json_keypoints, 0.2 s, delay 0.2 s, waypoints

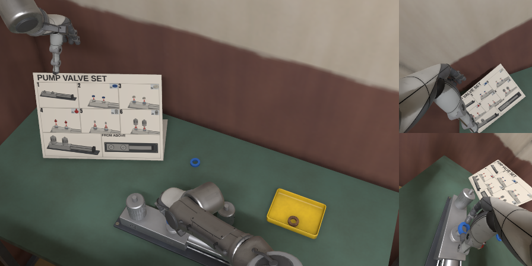R 462 -349 97, 1 2 -100, 54 84 2, 15, tips 16 28 122, 18 72 124, 7 48 70, -11 45 63. L 695 -45 480, 0 0 -100, -100 0 0, 104, tips 9 10 133, 25 -112 135, 6 -113 135, -11 -113 131. Camera -149 -529 1227, 64 10 -76, 15 -99 -1
{"right": {"points": [460.7, -350.9, 216.7, 452.2, -363.9, 96.4, 471.4, -334.3, 97.0], "thumb": [16.0, 28.4, 122.1], "index": [17.9, 71.7, 123.8], "middle": [6.9, 48.0, 70.4], "ring": [-10.7, 45.3, 62.9]}, "left": {"points": [695.3, -44.9, 599.8, 633.2, -44.6, 480.0, 756.9, -44.6, 479.7], "thumb": [8.8, 9.9, 133.1], "index": [24.9, -112.5, 134.8], "middle": [6.5, -112.6, 135.3], "ring": [-11.4, -113.3, 131.3]}}

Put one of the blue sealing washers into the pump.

{"right": {"points": [460.8, -350.6, 208.7, 456.2, -357.0, 88.5, 467.3, -339.8, 88.9], "thumb": [15.9, 32.0, 121.4], "index": [18.2, 67.1, 122.5], "middle": [6.9, 47.5, 71.1], "ring": [-10.7, 44.5, 63.4]}, "left": {"points": [694.9, -44.6, 600.2, 633.0, -44.5, 480.3, 756.7, -44.5, 480.1]}}
